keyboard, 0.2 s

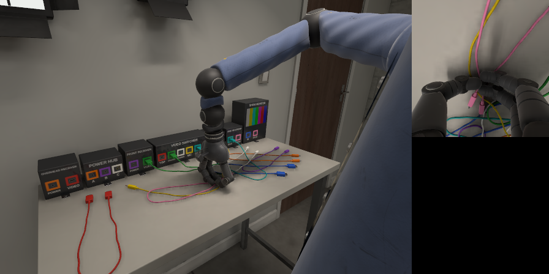R 40 421 699, 7 99 7, -67 0 74, 0, tips 0 -9 157, 15 8 158, -15 7 158. Base. Camera 423, 0 33 95, 100 0 0

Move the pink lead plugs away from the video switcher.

> r11
